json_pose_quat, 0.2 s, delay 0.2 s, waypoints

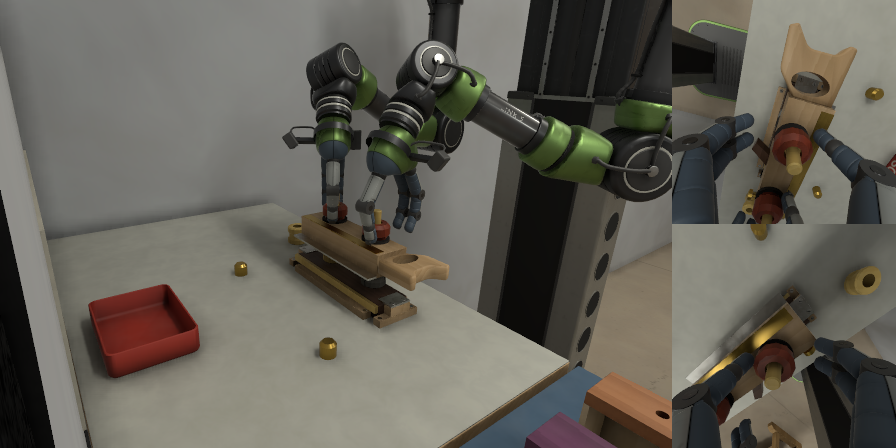R 419 -145 973, -1 0 -100, -62 -78 0, 66, tips 0 -42 145, 12 41 146, -12 41 146. L 416 -11 973, 0 0 -100, 99 13 0, 65, tips 0 41 145, 12 -41 147, -12 -41 146. Base. Camera 884 429 1203, -60 -73 -34, -78 63 2
{"right": {"position": [0.419, -0.145, 0.973], "rotation": [0.001, 0.944, -0.331, -0.003], "gripper": 0.066, "thumb": [0.000, -0.042, 0.145], "index": [0.012, 0.041, 0.146], "middle": [-0.012, 0.041, 0.146]}, "left": {"position": [0.416, -0.011, 0.973], "rotation": [0.001, -0.659, -0.752, 0.000], "gripper": 0.065, "thumb": [0.000, 0.041, 0.145], "index": [0.012, -0.041, 0.147], "middle": [-0.012, -0.041, 0.146]}, "base": [0.000, 0.000, 0.000]}

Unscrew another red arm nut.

{"right": {"position": [0.366, -0.161, 0.975], "rotation": [-0.001, 0.935, -0.356, 0.001], "gripper": 0.067}, "left": {"position": [0.360, -0.023, 0.976], "rotation": [-0.001, -0.682, -0.731, 0.000], "thumb": [0.000, 0.042, 0.145], "index": [0.012, -0.040, 0.147], "middle": [-0.012, -0.040, 0.146]}}
